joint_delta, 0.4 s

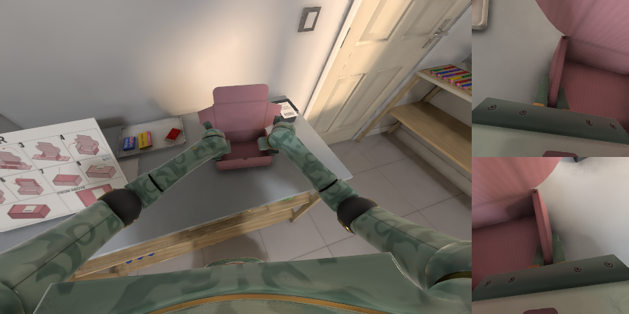R joints 35 17 -34 86 41 -89 55, 583 -178 800, 50 2 -87, 5 -100 1, 9. L joints 48 8 -59 78 39 -92 86, 575 46 804, 52 3 -85, 6 -100 0, 10. Torso joints 329. Base. Camera 139 -5 1356, 58 -4 -81, -8 -100 0

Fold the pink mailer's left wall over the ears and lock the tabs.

R496502495494486529493491 L497492490461482544492498 T499 B500500500
